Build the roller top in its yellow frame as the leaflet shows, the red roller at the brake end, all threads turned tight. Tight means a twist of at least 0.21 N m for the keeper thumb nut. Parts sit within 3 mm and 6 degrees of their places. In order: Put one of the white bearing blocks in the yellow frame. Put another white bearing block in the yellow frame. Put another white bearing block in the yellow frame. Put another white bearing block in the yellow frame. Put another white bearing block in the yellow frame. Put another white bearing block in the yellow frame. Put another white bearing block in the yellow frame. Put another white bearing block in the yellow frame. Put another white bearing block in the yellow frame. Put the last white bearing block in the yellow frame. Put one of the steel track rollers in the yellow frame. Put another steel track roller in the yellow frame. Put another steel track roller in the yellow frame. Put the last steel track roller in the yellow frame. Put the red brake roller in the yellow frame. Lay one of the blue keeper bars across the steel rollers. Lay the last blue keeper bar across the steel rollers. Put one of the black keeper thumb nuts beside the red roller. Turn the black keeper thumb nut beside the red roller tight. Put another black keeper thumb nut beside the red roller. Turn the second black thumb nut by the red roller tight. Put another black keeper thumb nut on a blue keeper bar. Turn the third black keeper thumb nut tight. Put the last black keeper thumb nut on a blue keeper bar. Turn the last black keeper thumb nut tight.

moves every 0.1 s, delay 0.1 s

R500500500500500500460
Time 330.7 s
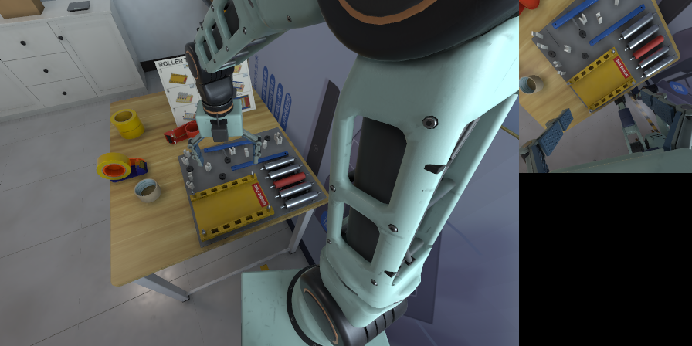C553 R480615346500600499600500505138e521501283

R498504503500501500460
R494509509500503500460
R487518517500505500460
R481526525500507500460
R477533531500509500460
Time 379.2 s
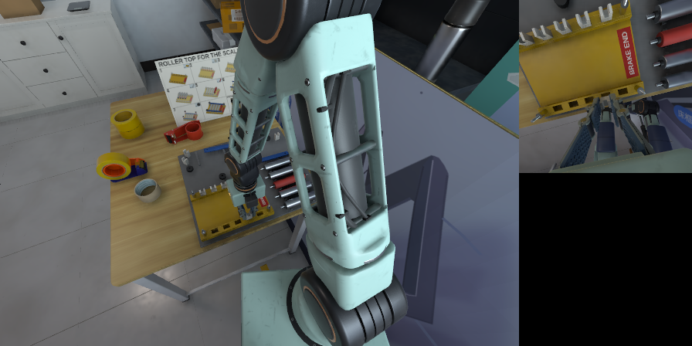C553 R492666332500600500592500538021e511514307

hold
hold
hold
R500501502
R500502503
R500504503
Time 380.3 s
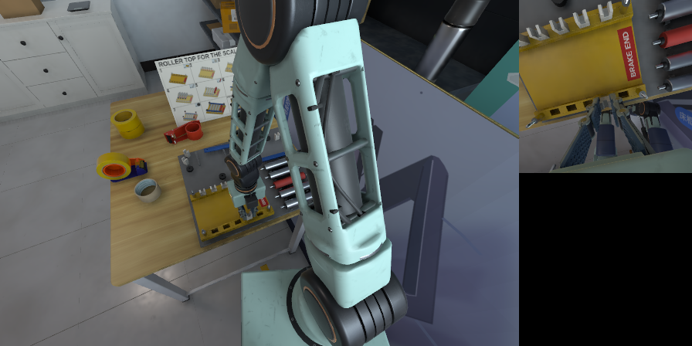C553 R492669333500600500592500538021e510516309

R500504500
R500505500
R500504500
hold
hold
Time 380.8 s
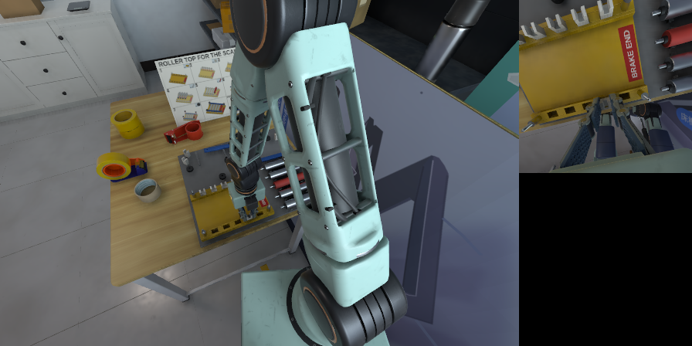C553 R492671333500600500592500538021e508518311

R500500500500500500512
hold
hold
hold
R500498500
R500491500
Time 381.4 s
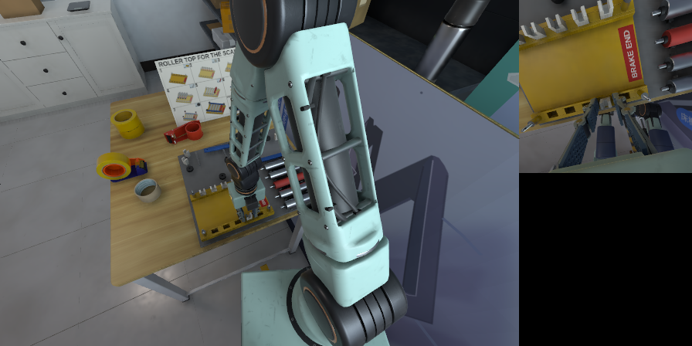C553 R492671333500600500592500538033e508517311

R498483502500499500496
R488480512500496500500
R476483523500494500500
R465491533501492501500
R457497538501489501500
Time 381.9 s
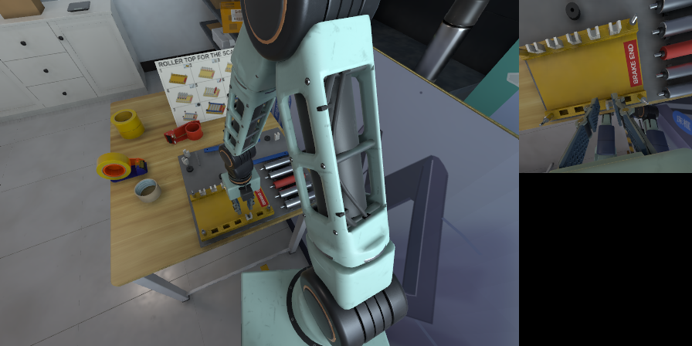C553 R485662340500600500590500544029e510515309

R455500541501488500500
R455500541502489501500
R455500542502489501500
R455500542502488501500
R454500542503488502500
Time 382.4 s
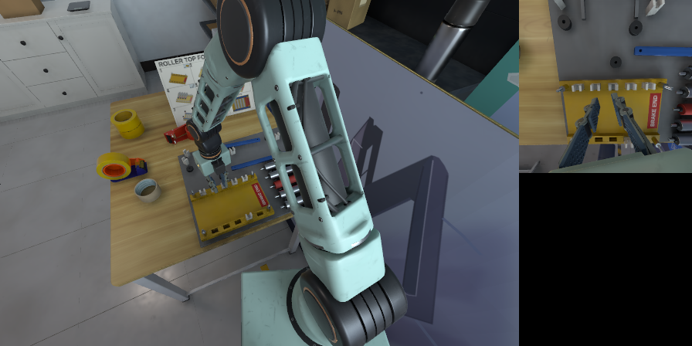C553 R460662363499600502578499563029e501528320

R454499543503489502500
R455499542503489501500
R455500542502489501500
R457500540502489501500
R460500538503490502500
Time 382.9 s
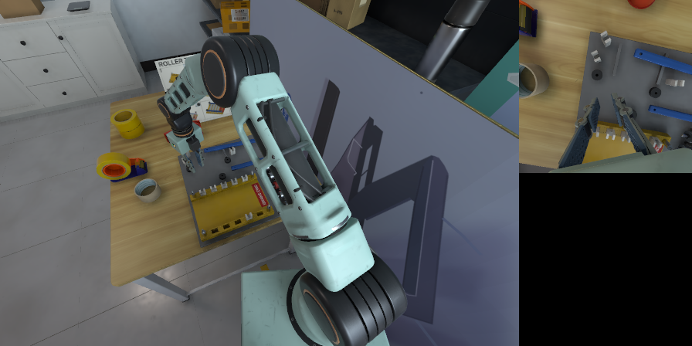C553 R436661385497600504562499578029e491550331

R467501530503492502500
R475503524502494501500
R485506514502496501500
R494509506
hold
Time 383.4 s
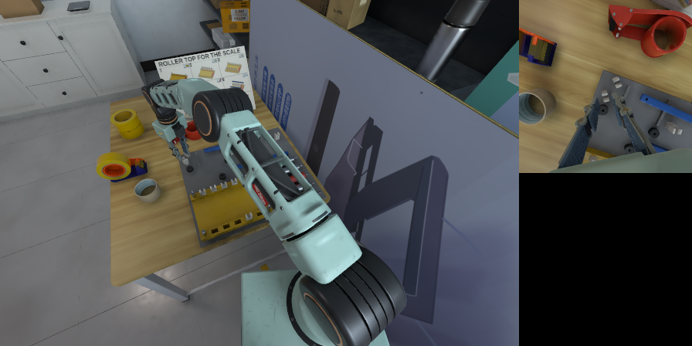C553 R423663397496600505552498585029e484567333

hold
R500500500
hold
hold
hold
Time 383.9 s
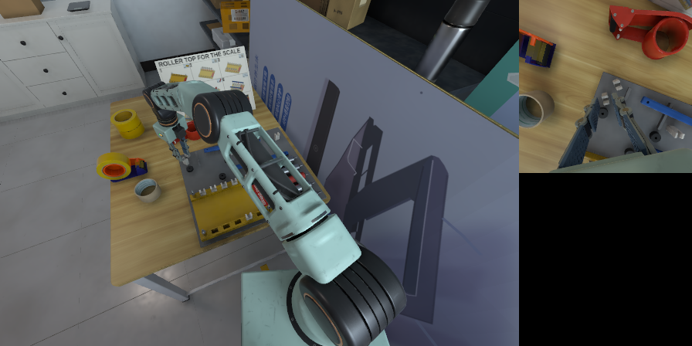C553 R422664398495600506553497585029e484567333

R500509500
R500518499499499499500
R500520499
R500515500500500500478
R500508500
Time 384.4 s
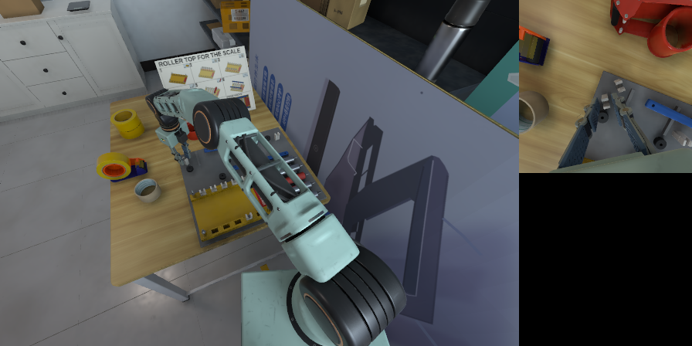C553 R422671398496600505552498585028e482572334

hold
hold
hold
hold
R500498500
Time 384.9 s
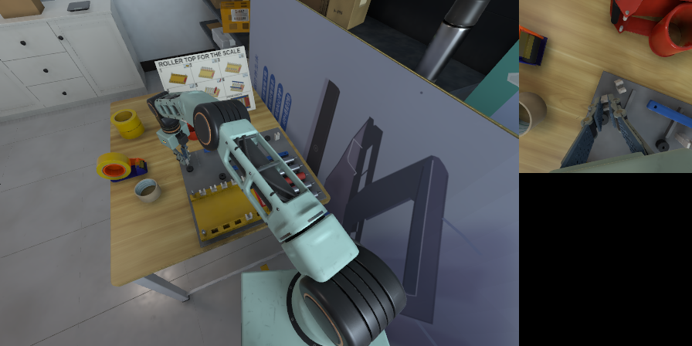C553 R422672398496600506552497585013e482573334

R500490500
R501480500
R501466498500499500500
R503459494499497500500
R511467479499493500500
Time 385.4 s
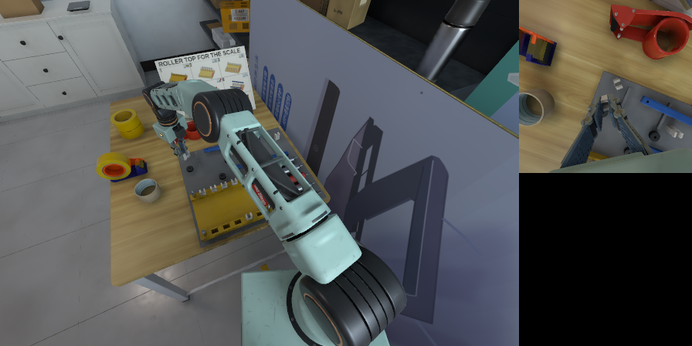C553 R423661397495600506551497586013e484566333

R520482463499488500500
R526491452499484500500
R527497448499482499500
R528500446498481499500e526462487
R529500445498481499500e526467487
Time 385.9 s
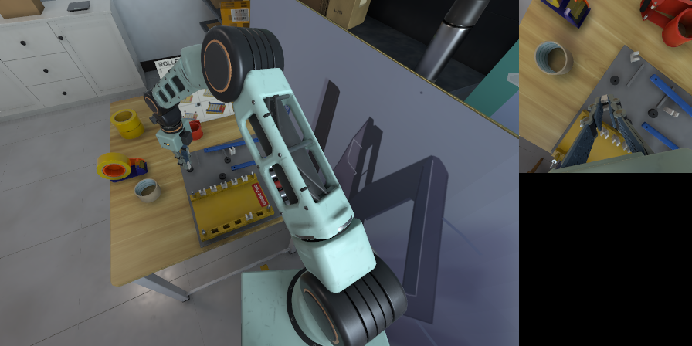C553 R436654372494600504523498597013e498535325

R529500446498481499500
R528500446498481499500
R528500446498481499500
R529500445498481500500
R528500447499482500500
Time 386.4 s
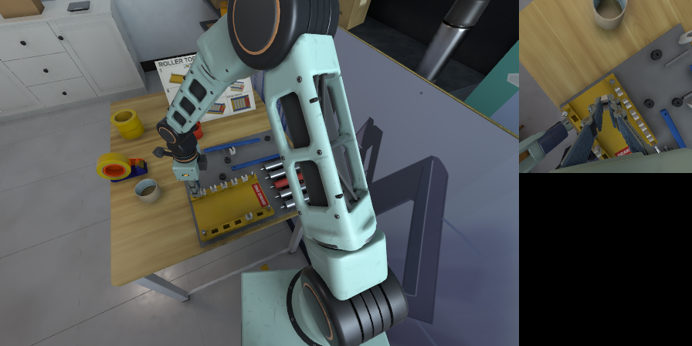C553 R451654342493600500487499599013e510520315

R528501448499482499500
R524506455498484499500
R518513465498487499500
R510521479499493500500
R504525491499497500500
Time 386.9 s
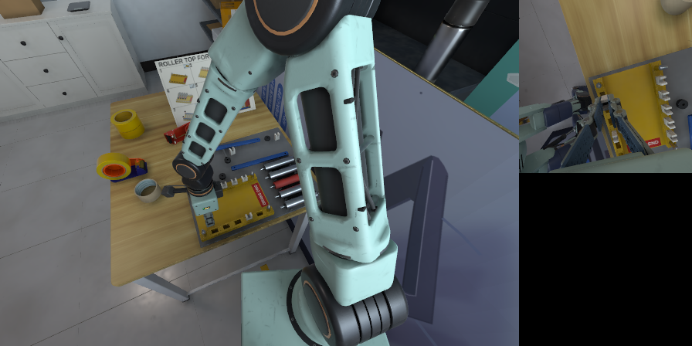C553 R462658322494600498463500593013e513514308

R501521497
R500515499
R500507500
hold
hold
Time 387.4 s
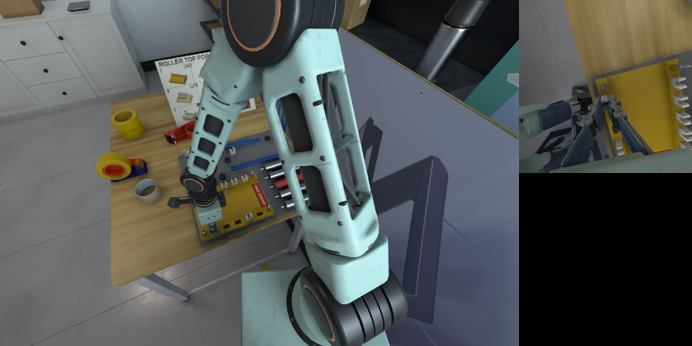C553 R463666320494600497461500592013e507519312

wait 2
R501502502
R502504503
R501504502
R500504501
R500504500
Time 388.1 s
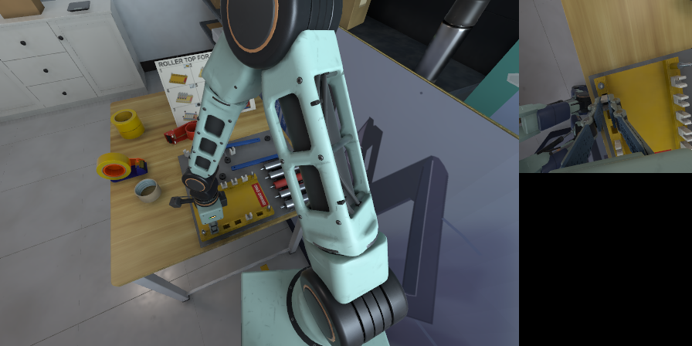C553 R464668321494600497461500592013e506520313

R500505500
R500505500
R501505500
R501505500500500500500
R501505500
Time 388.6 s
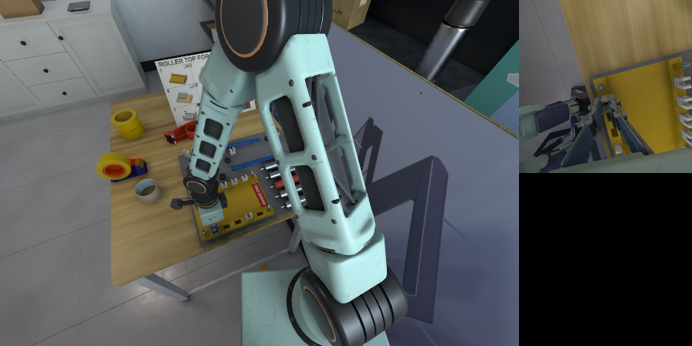C553 R463670321494600497462500592013e504521314

R501504500
hold
hold
R501500501500500500512
hold
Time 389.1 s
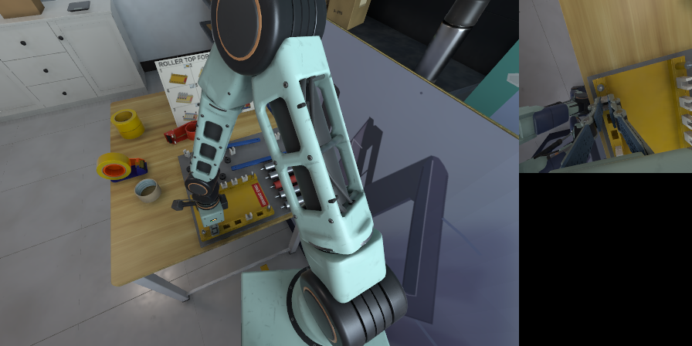C553 R463671321493600497462500592013e504522315

hold
hold
hold
R500494500
R500485500
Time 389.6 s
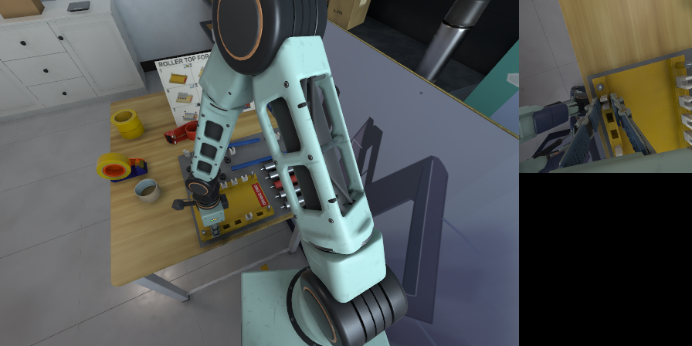C553 R464671321493600497462500592025e505521314

R500477500
R499473500
R499476500
R500483500
R500490500500500500500
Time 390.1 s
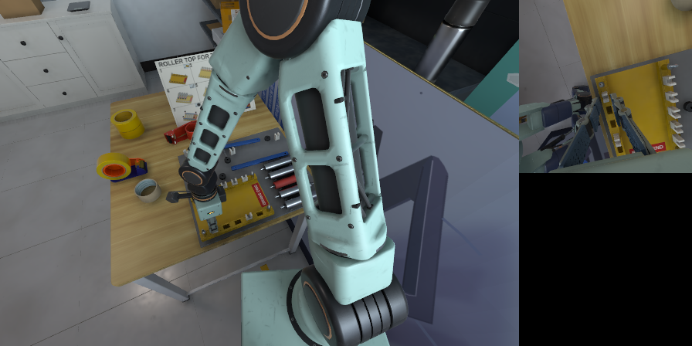C553 R464660321493600497462500592025e512515310

hold
hold
hold
hold
B502503500
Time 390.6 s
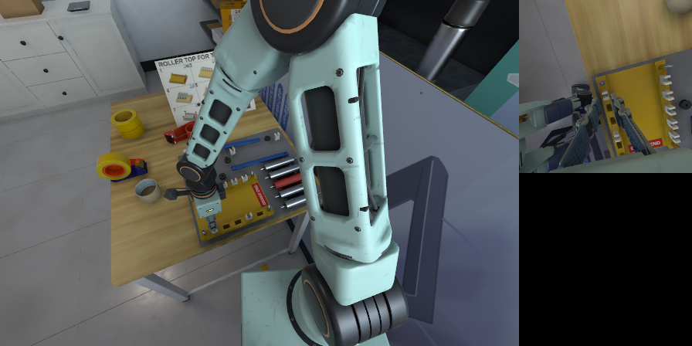C553 R464657321493600497462500592025e514514308

B506510500
B510517500
B511520500
B510517500
B505509500
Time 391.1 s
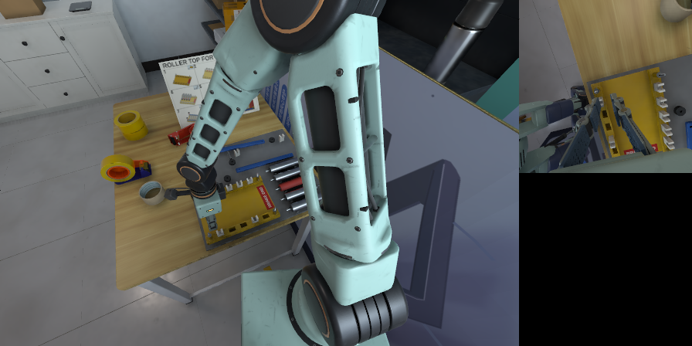C553 R464657321493600497462500592025e514514308

hold
hold
hold
hold
hold
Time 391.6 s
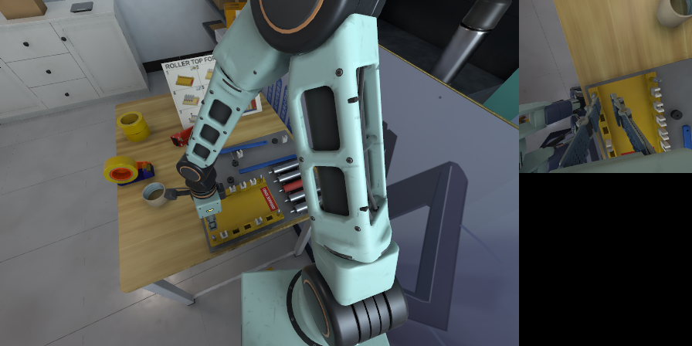C553 R464657321493600497462500592025e514514308

R496500510500503500504
R491500522500506500500
R486501536500510500500
R481501548501514500500
R478501556501516500500
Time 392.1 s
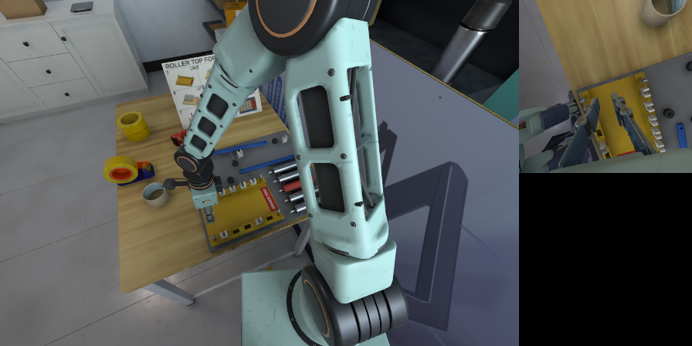C553 R459657333493600498473500596029e512519315

R477501558501516500500
R477501558502517500500
R477500560502517500500
R476500560502517500500
R477501560502517500500
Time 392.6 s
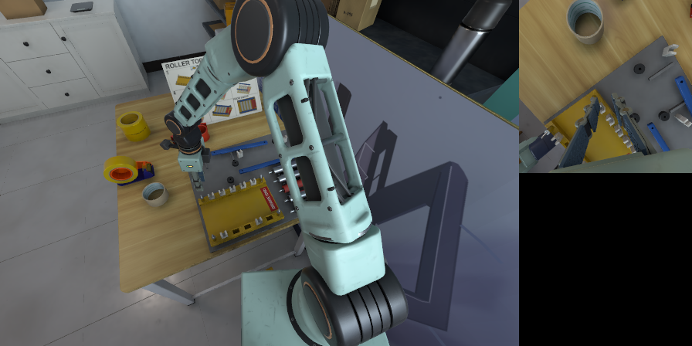C553 R447657365494600501504499600029e505533326

R477501558502517501500
R477501559503517501500
R478501557503516500500
R479502552502514500500
R485508538502510501500
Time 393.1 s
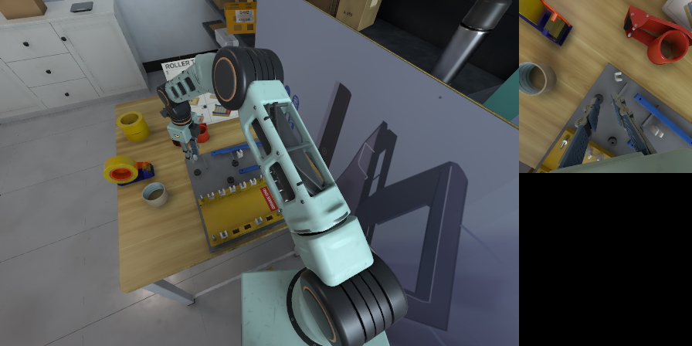C553 R434657396495600505535497594029e492556335

R490514524502507501500
R495515511
R497513504
R500507501
R500502500
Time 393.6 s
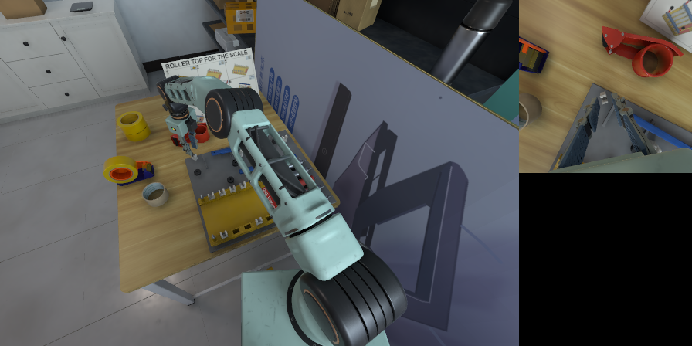C553 R431664405495600507542496590029e489568337

hold
hold
hold
R499510499500498500500
R498519497500497499500
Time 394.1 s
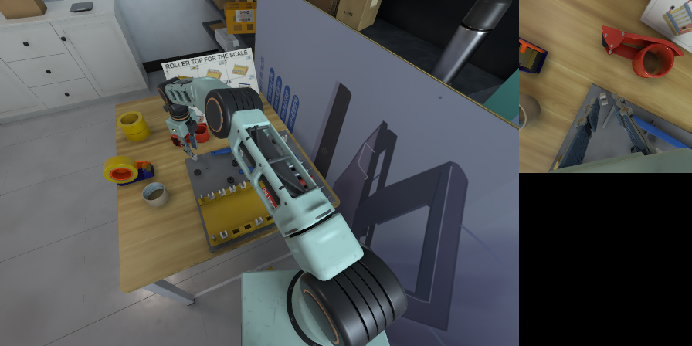C553 R430665405495600507541496591029e488568337

R498520498500498499500
R499514500500499500478
R500508500
hold
hold
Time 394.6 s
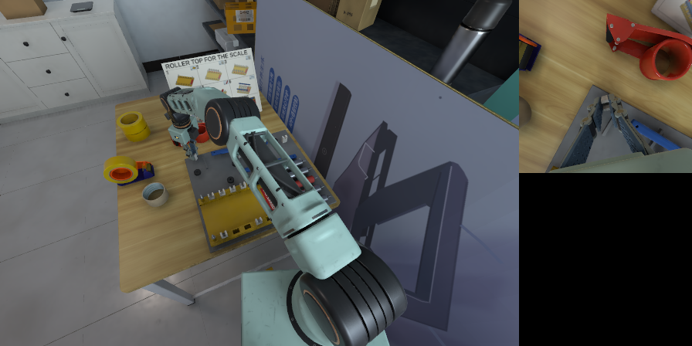C553 R430672405495600507539496592014e487573337

hold
hold
R500498500
R500490500
R501481499
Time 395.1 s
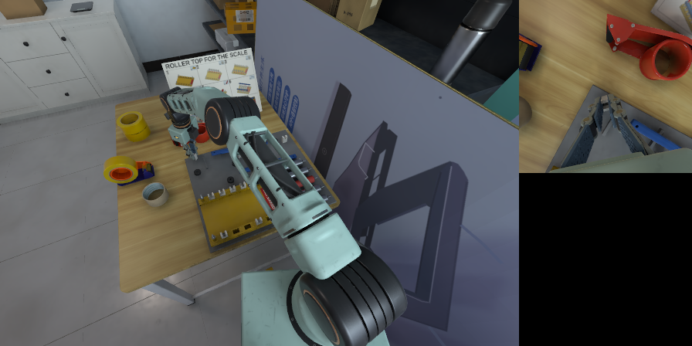C553 R430670404495600507540496592013e488571337

R505472493500498500500
R509468485500495500500
R518477470499492500500
R526491457499489500500
R531498450499487500500
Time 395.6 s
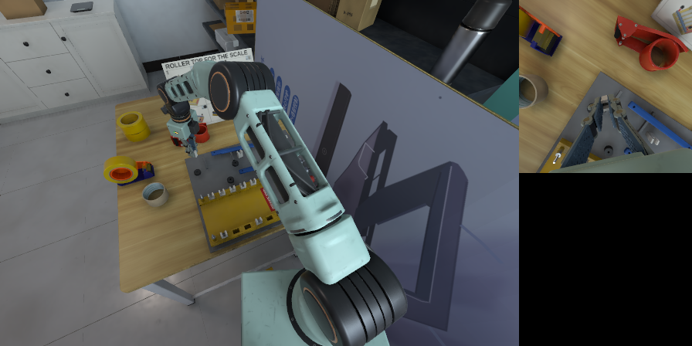C553 R436659395494600507531495595013e493554334

R532499448498486499500
R532500447497486499500e526467487
R532501447497486499500e526470487
R533500447498486499500
R532500447498485499500
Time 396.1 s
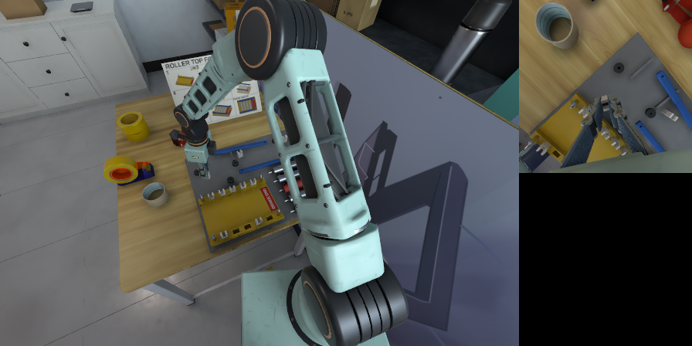C553 R455659364493600504502496600013e510527324

R532500448498486499500
R533500447498486499500
R532500447498486500500
R532500448498486500500
R530501451498487499500
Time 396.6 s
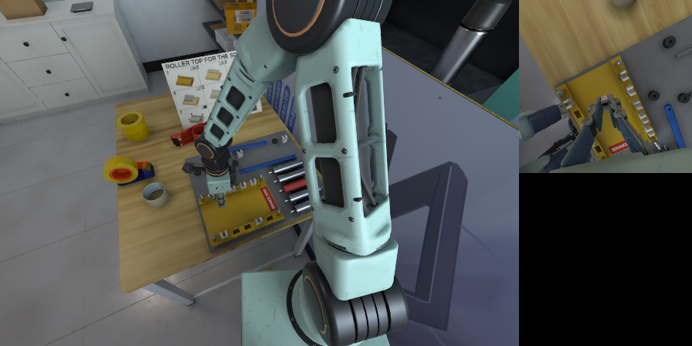C553 R473659335492600500476498597013e519515312

R527502456498488499500
R520508468498491499500
R512515481498495500500
R504517492
R501514497
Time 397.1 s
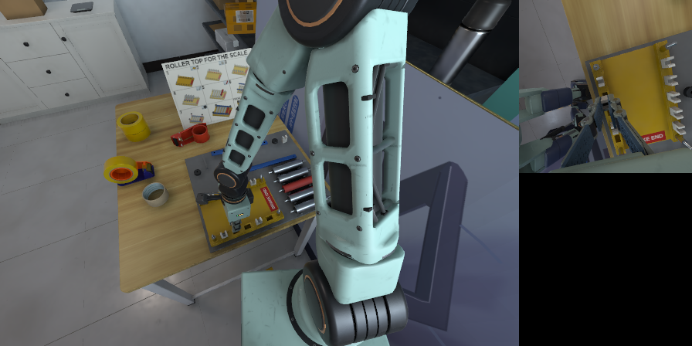C553 R482664320493600497463500593013e519514310

R500508499
hold
hold
R500499500500499500500
hold
hold
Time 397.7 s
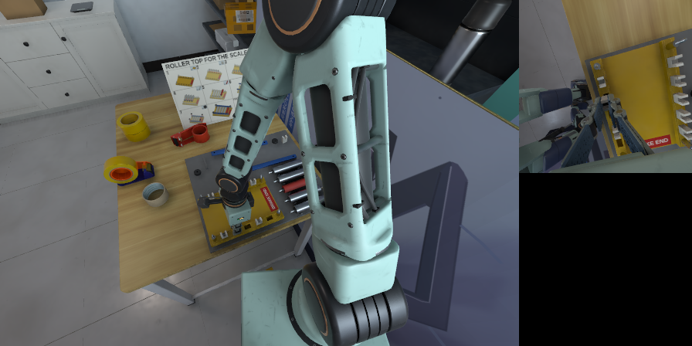C553 R482666320493600497462500592013e517515311

R500501501
R499502502
R498503502
R499504501
R500505500
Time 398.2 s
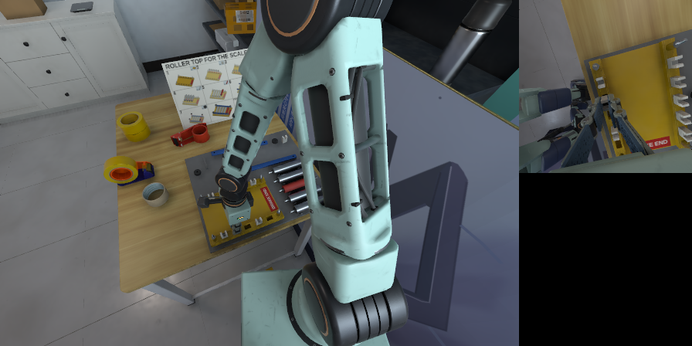C553 R482668321493600497462500592013e516516312

R500505500
R500505500
R500504500
R500504500
R500505500
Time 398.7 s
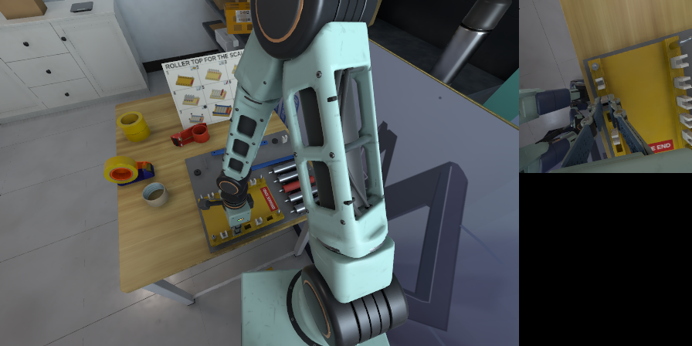C553 R482670321493600497462500592013e514517313

R500505500
hold
hold
hold
R500500500500499500512
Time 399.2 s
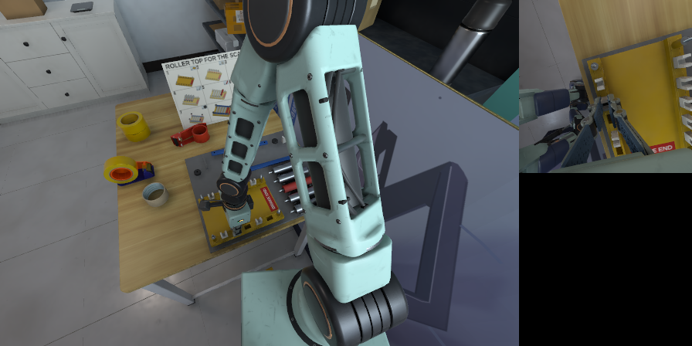C553 R482672321493600497462500592013e512518314

hold
hold
hold
R500496501
R500486502
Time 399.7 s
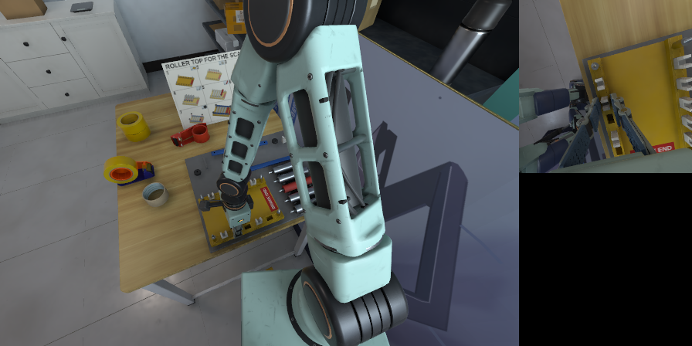C553 R482671321493600497461500592025e513518314

R500480510501500500504
R500480526501498500500
R498486543500497499500
R498494557500496498500
R498499563501496499500
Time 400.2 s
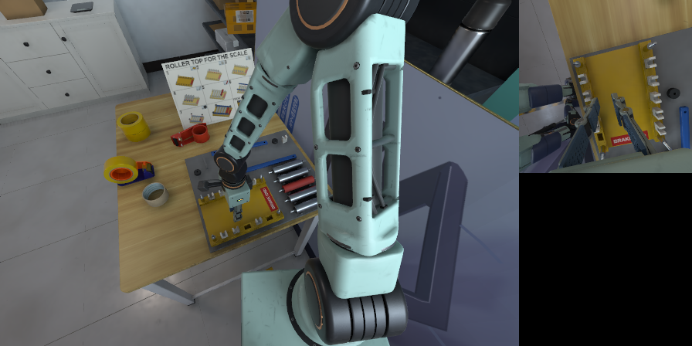C553 R481662338495600497457500591029e525518317

R499500566502496499500
R499500566502496498500
R498500566502495498500
R498500566502495499500
R499500565502496499500
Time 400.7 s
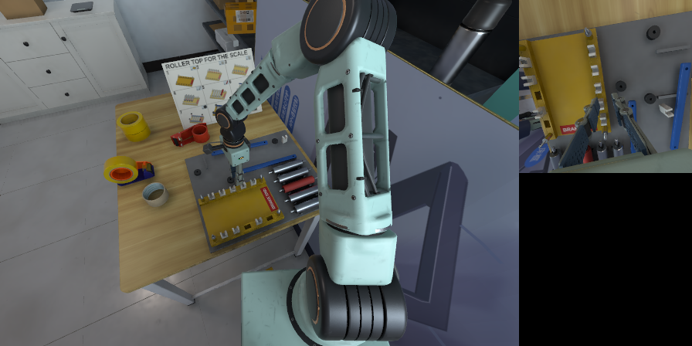C553 R481662374498600498450500587029e530532332

R498500565502496498500
R498500562502496498500
R498500555503496499500
R499501546503497499500
R499504532502498499500
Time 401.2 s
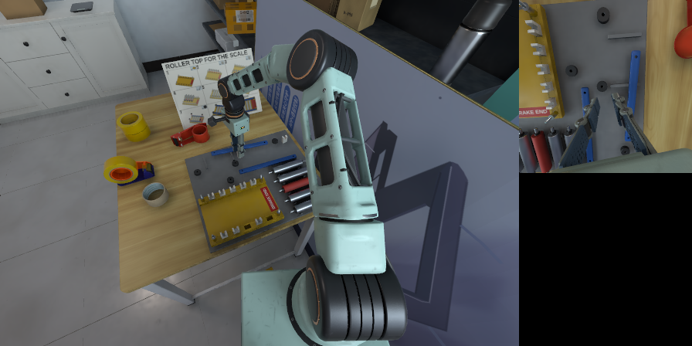C553 R481661405500600499444501583029e527551343

R498508517
R499509506
hold
hold
hold
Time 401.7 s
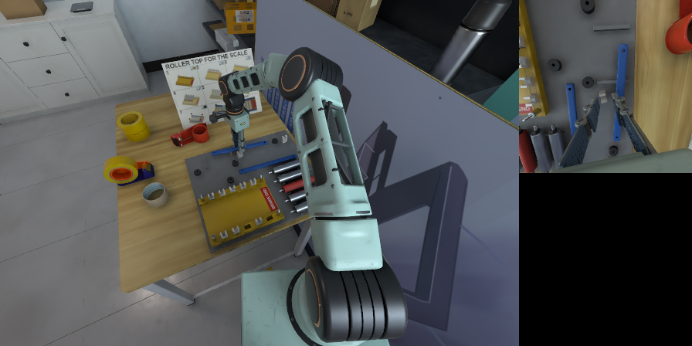C553 R480664409500600500443500582029e525555345

hold
R500509497500498500496
R500517495499497500500
R500519496
R499515499500500500482
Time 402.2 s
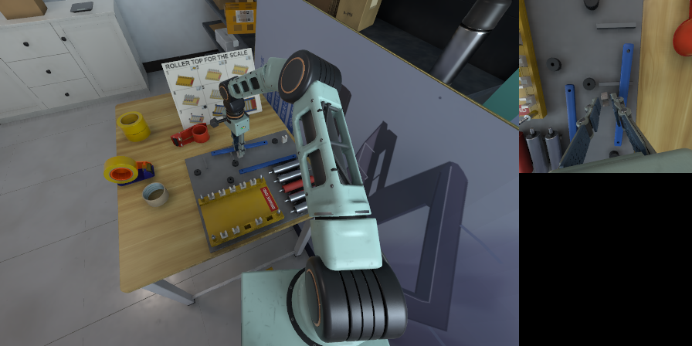C553 R480669408501600499441501581025e525557345

R500509499
R500503500
hold
hold
hold
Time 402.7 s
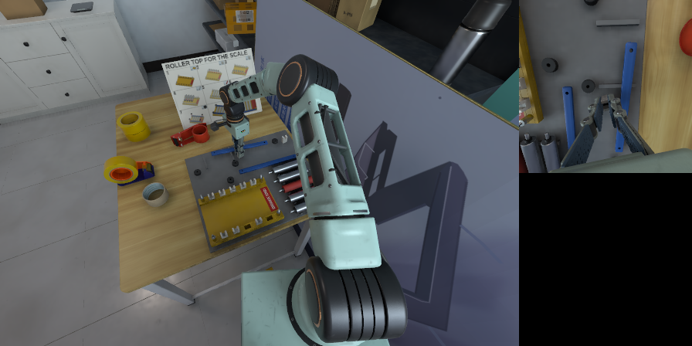C553 R480672408501600500441501581013e524559346

R500499500
R500491500
R501480499
R501472492
R502469482500501500500
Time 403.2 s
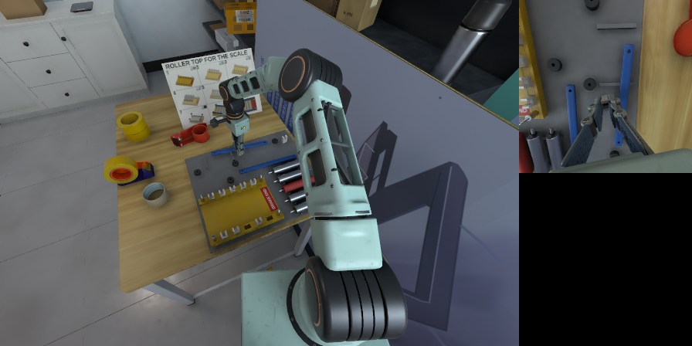C553 R480665406500600500441500581013e526553344

R505478465500503500500
R507491449499504500500
R508499442499504500500
R508499440498505500500
R508499440498505500500
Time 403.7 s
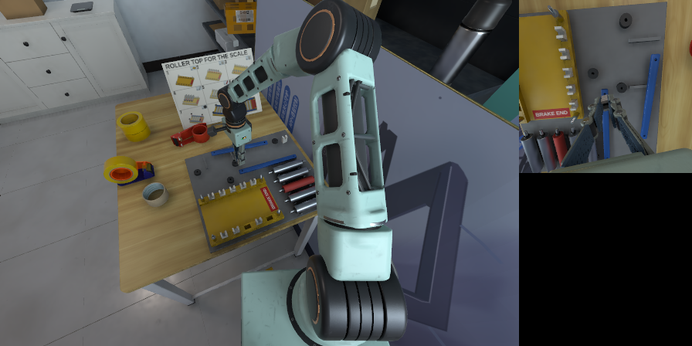C553 R484659380500600501447499585013e530532332

R508500439498505500500
R508500438499505500500
R508500440499505500500e498477474
R508500440498505499500
R508500441498504499500
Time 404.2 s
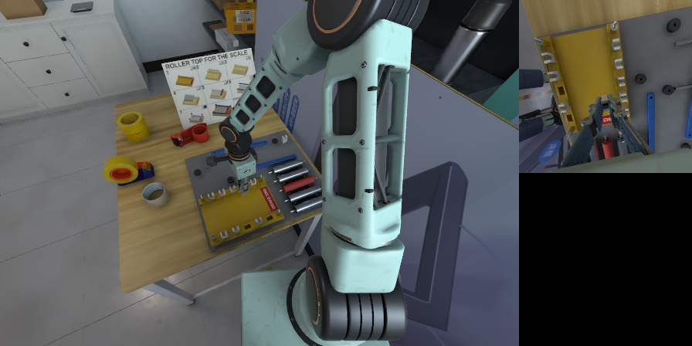C553 R488659351500600501455499589013e529519319

R507500443499504500500
R507502450499504500500
R505509465499503500500
R502516481
R501517492
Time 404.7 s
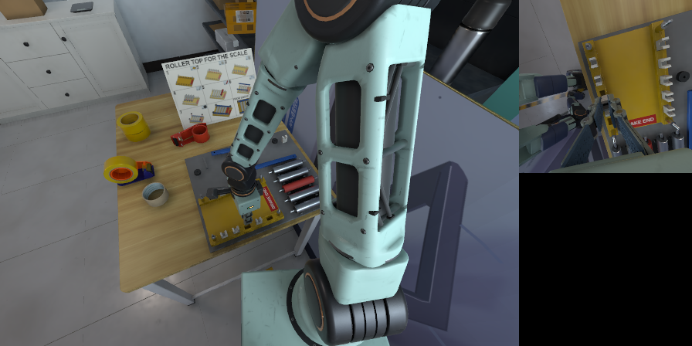C553 R491663325500600500461500592013e521512308

R501513497499500500500
R500507499
hold
hold
hold
hold
